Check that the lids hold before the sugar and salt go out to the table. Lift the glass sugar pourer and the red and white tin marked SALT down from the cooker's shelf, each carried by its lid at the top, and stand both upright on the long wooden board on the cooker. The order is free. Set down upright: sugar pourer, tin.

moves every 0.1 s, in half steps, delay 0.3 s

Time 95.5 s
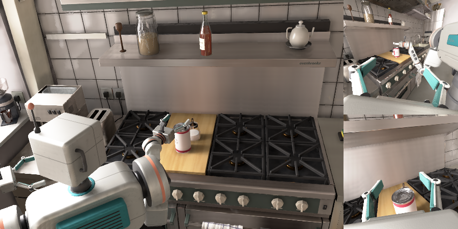C531 R484748647551496586586500449116e448822545 L327741551588507547544527414144e257788454

hold
hold
hold
hold
hold
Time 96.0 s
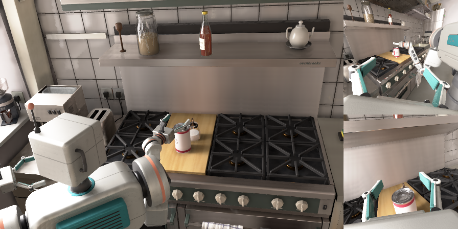C531 R484748647551496586586500449116e448822545 L327741551588507547544527414144e257788454

done
